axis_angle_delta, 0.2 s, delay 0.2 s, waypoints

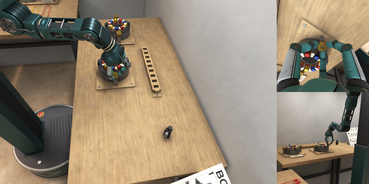R 479 -154 84, -1 -1 -100, -100 7 1, 25, tips 0 -23 151, 17 10 151, -17 10 151. Base. Camera 387 -712 665, 22 58 -78, 95 -30 5

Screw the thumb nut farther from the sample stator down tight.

position: 0.1 0.0 0.3; rotation: 0.03 -0.15 -0.99 5.9; gripper: 2.6; thumb: 0.0 0.0 0.0; index: 0.1 0.1 0.0; middle: -0.1 0.0 0.0
base: 0.0 0.0 0.0
